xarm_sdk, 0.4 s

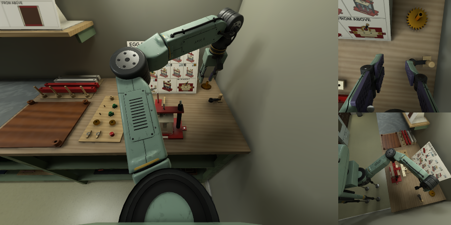R 771 -196 151, 22 2 -97, 5 -100 -1, 40. Base. Head 0 48. Camera 235 0 474, 67 0 -74, 0 -100 0
arm.set_servo_cartesian([771.3, -195.6, 151.1, -179.3, -12.8, 2.6])
arm.set_gripper_position(283)
base.move(0.0, 0.0, 0.0)
head.move(0.0, 48.1)

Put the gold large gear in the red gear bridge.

arm.set_servo_cartesian([850.9, -241.9, 108.8, -179.8, -18.4, 3.3])
base.move(-0.1, 0.0, 0.0)
